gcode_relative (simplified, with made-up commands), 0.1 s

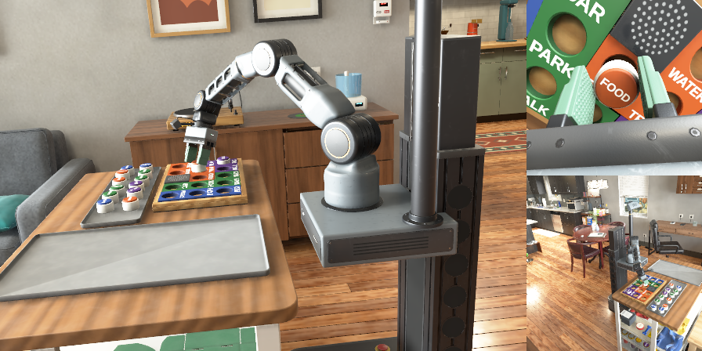R 470 -367 890, 28 30 -91, 72 -69 -1, 45. Base. Camera 367 1187 1291, -7 -95 -29, -99 9 -7

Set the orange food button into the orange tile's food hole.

G91 G1 X-0.1 Y0.0 Z-9.0 A-0.3 B-0.4 C0.0 S34.9
